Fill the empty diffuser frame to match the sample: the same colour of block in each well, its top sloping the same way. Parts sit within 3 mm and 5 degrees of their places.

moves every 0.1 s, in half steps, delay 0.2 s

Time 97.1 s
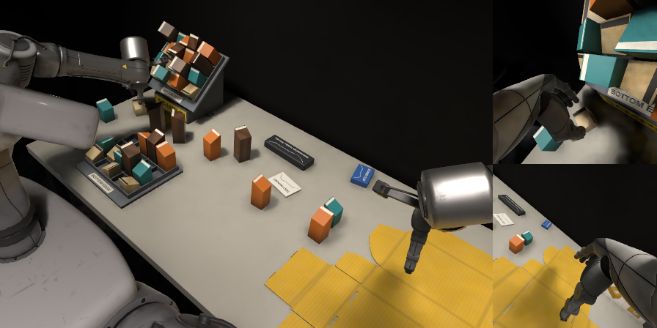C540 R582646370500600500560500580104t509490633i525612635m506613635r489613631e575610264 L419694557499600500545500410051t513483634i525416636m507416636r489457571e372619468

hold
hold
L499522498499500498500t501497500i500504500m500504500
L499542498t501495501i500506500m500505500
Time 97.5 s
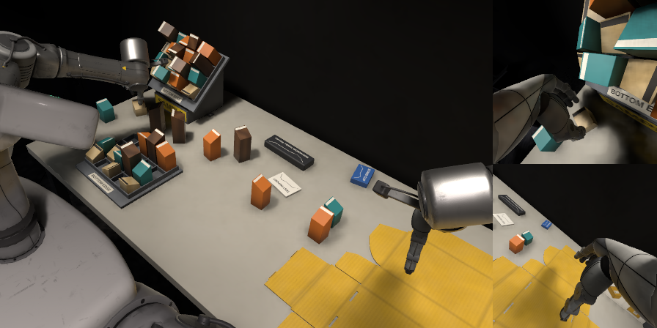C540 R582646370500600500560500580104t509490633i525612635m506613635r489613631e575611264 L419694557499600501544501410051t513483634i525416636m507416636r489457571e372620468

L500546500m500505500
L500534500t501496500i500506500m500505500
L499518498t501495500i500506500m500505500
Lt501495500i500506500m500506500
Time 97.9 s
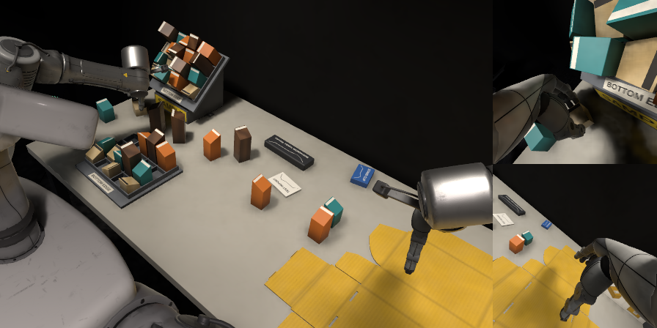C540 R582646370500600500560500580104t509490633i525612635m506613635r489613631e575611264 L419703557500600500545500410041t514478635i525421636m506421636r489457571e374625468

Lt500499500i500501500m500506500
Lt501493499i500504499m500503499
Lt502479494i499511497m500508496r500500497
L499496496t504466489i498517495m500513494
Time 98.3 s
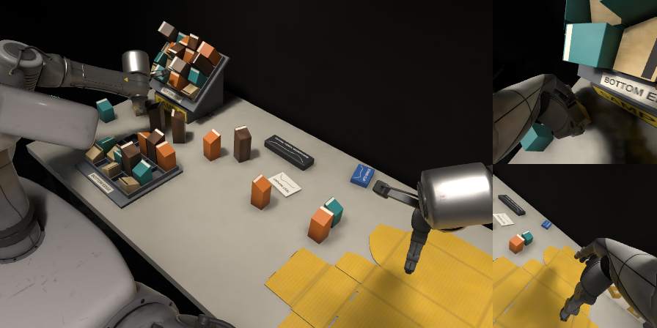C540 R582646370500600500560500580104t509490633i525612635m506613635r489613631e575610264 L419704557500600500545500410036t514477635i525425636m507426636r489457571e374625468

L499484490t504463487i498518494m499516493r500500497
L497466480500496500500t504464487i498520494m499517493r500500497e490474497
L496446451500490500500t504465487r500500497
L493432418500484500500t504465487r500500497
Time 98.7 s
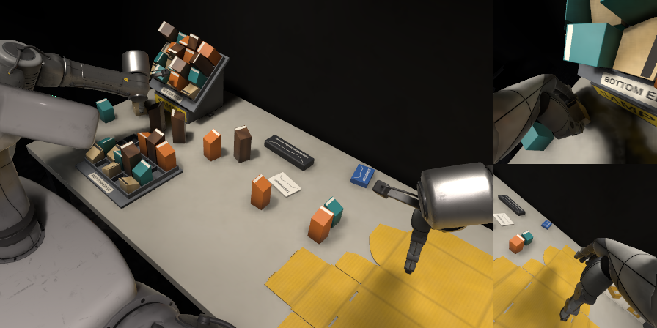C540 R582646370500600500560500580104t509490633i525612635m506613635r489613631e575610264 L419702556500600500545500411032t515474634i526426635m507426635r489457568e372622468

L490430391500480500500t504465487i497519494r500500497
L489434377497476499500t504465487r500499497
L491442370496474499500t504465487r500499497e458454476
L490452368496474501500t504465487
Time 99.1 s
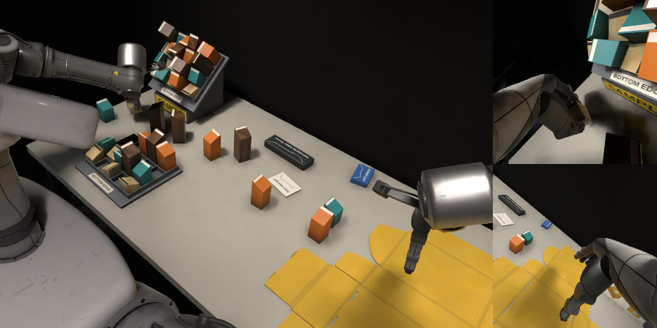C540 R582646370500600500560500580104t509490633i525612635m506613635r489613631e575610264 L417689538500600502555501417032t515474634i527427635m507426635r489456564e359612463

L491468376496476501500t504465487r500499498
L491484393496480501500t504465487
L494504428494486502500t504465487r500499499
L497518461496492501500t504465487r499498499
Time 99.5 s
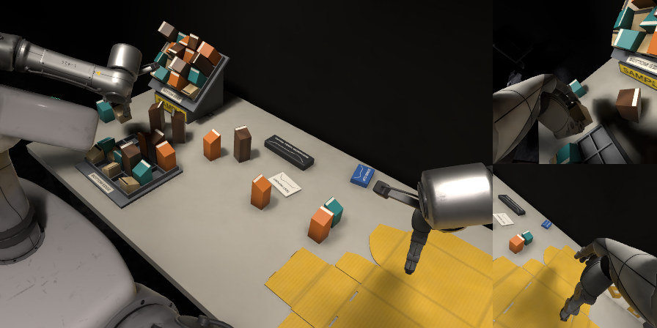C540 R582646370500600500560500580104t509490633i525612635m506613635r489613631e575611264 L416680511501600502569501428032t515474634i526427635m507426635r489455561e352606459

L499516485t504465487
L498506494t504465487
Lt504465487
L497496497498500501500t504465487
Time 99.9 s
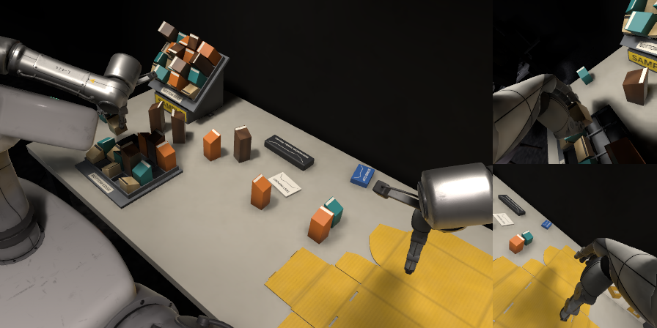C540 R582646370500600500560500580104t509490633i525612635m506613635r489613631e575611264 L415683504500600501573500431032t515474634i526427635m507426635r489453560e352607459

Lt504465487
Lt504465487
L500498500t504465487
L500492500498498505500t504465487
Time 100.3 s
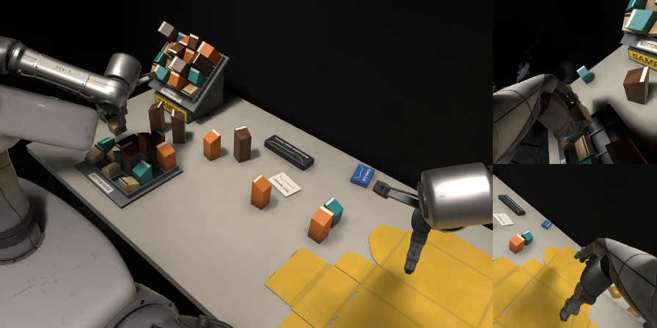C540 R582646370500600500560500580104t509490633i525612635m506613635r489613631e575611264 L415683504500600500573500431032t515474634i526427635m507426635r488453560e352607459

L503486501495496510500t504465487
L505490502492496513500t504465487
L503498503492496513500t504465487
L500500500495498510500t504465487
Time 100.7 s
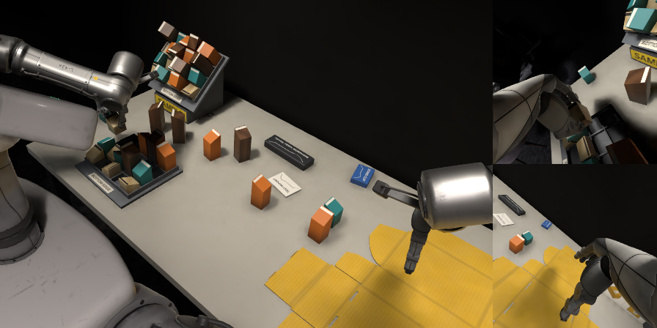C540 R582646370500600500560500580104t509490633i525612635m506613635r489613631e575611264 L415682504495600497574502433032t515474634i526427635m507426635r488453560e356607461

Lt504465487
Lt504465487
Lt504465487
L499500498t504465487
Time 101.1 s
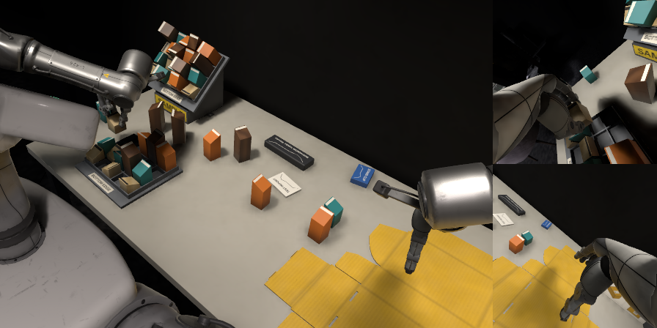C540 R582646370500600500560500580104t509490633i525612635m506613635r489613631e575611264 L415682504489599494575504434032t515474634i526427635m507426635r488453560e358607462

L499504498t504465487m500517494
L499510498t504465487
L499524496t504465487e506506504
L499538496502500499500t504465487e511512507
